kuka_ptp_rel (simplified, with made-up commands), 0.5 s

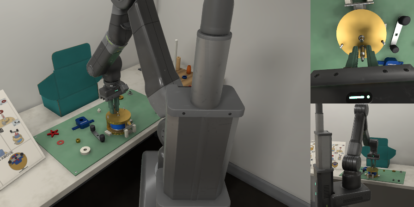R joints -48 36 102 0 42 -1, 388 265 87, 0 0 -100, -75 66 0, 18. Torso joints 419. Base. Camera -548 95 703, 85 -1 -53, 0 -100 2

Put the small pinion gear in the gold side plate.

PTP_REL {A1 0.29, A2 -6.24, A3 -2.11, A4 0.01, A5 8.34, A6 -0.31}
